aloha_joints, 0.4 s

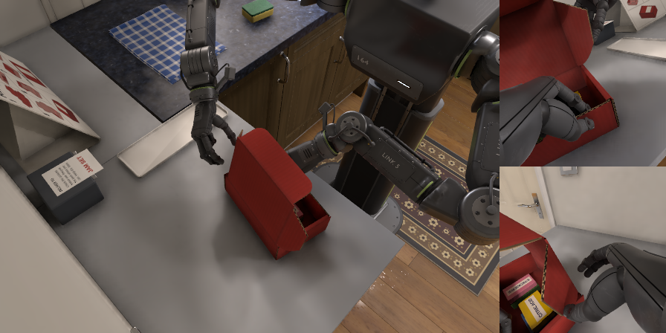R joints 86 63 -96 109 103 -28 38, 524 -133 126, -15 69 -71, 98 21 0, 49, tips 11 9 104, 20 70 105, 5 71 106, -8 34 55, -18 33 50. L joints 69 32 -92 129 23 -69 99, 419 -48 51, 4 -40 -92, -97 22 -14, 0, tips 14 -34 103, 20 -43 106, 5 -43 104, -8 -35 47, -18 -35 43. Torso joints 748. Base. Camera 886 275 841, -42 -39 -82, -70 71 2
[1.211, 0.557, -1.604, 2.249, 0.399, -1.203, 1.725, 0.00, 0.014, -0.034, 0.103, 0.020, -0.043, 0.106, 0.005, -0.043, 0.104, -0.008, -0.035, 0.047, -0.018, -0.035, 0.043, 1.508, 1.099, -1.669, 1.895, 1.790, -0.487, 0.670, 0.61, 0.011, 0.009, 0.104, 0.020, 0.070, 0.105, 0.005, 0.071, 0.106, -0.008, 0.034, 0.055, -0.018, 0.033, 0.050, 0.748, 0.000, 0.000, 0.000]

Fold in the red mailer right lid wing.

[1.207, 0.553, -1.609, 2.242, 0.395, -1.200, 1.725, 0.00, 0.019, -0.071, 0.077, 0.013, -0.019, 0.092, 0.003, -0.026, 0.092, -0.008, -0.036, 0.047, -0.018, -0.035, 0.042, 1.510, 1.093, -1.670, 1.894, 1.784, -0.487, 0.680, 0.65, 0.013, 0.005, 0.104, 0.020, 0.071, 0.105, 0.006, 0.070, 0.106, -0.008, 0.034, 0.055, -0.018, 0.033, 0.049, 0.748, 0.000, 0.000, 0.000]
